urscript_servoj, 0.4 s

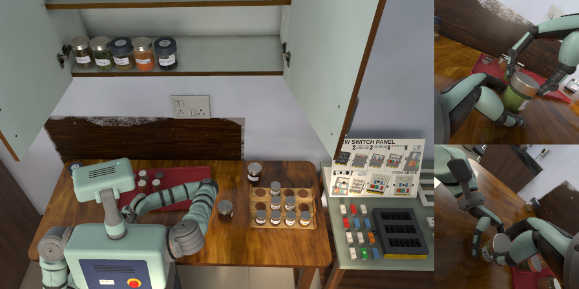R joints 81 30 -79 126 62 -81 81, 342 80 805, -1 1 -100, 51 86 0, 39, tips 18 13 104, 18 66 105, 2 65 105. L joints -21 11 -15 128 61 -34 34, 347 84 748, 24 -91 -34, -97 -26 0, 51, tips 11 -3 104, 18 -66 106, 3 -68 106. Torso joints 166. Base. Camera -560 -408 2267, 68 5 -73, 4 -100 -4
servoj([1.4093, 0.5298, -1.3841, 2.1981, 1.0821, -1.4193, 1.4140]) # right
rq_move(130) # right
set_thumb([0.018, 0.013, 0.104]) # right
set_index([0.018, 0.066, 0.105]) # right
set_middle([0.002, 0.065, 0.105]) # right
servoj([-0.3605, 0.1919, -0.2669, 2.2374, 1.0714, -0.6006, 0.5982]) # left
rq_move(93) # left
set_thumb([0.011, -0.003, 0.104]) # left
set_index([0.018, -0.066, 0.106]) # left
set_middle([0.003, -0.068, 0.106]) # left
set_torso([0.166])
set_base([0.000, 0.000, 0.0000])

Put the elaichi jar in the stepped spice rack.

servoj([1.6603, 0.6001, -1.2416, 2.3047, 1.4282, -1.6557, 1.7543]) # right
rq_move(177) # right
set_thumb([0.015, 0.027, 0.102]) # right
set_index([0.017, 0.056, 0.104]) # right
set_middle([0.003, 0.060, 0.104]) # right
servoj([-0.3610, 0.1890, -0.2675, 2.2371, 1.0683, -0.6015, 0.5986]) # left
rq_move(44) # left
set_thumb([0.013, 0.000, 0.105]) # left
set_index([0.018, -0.079, 0.105]) # left
set_middle([0.003, -0.079, 0.105]) # left
set_base([0.000, 0.000, 0.0003])
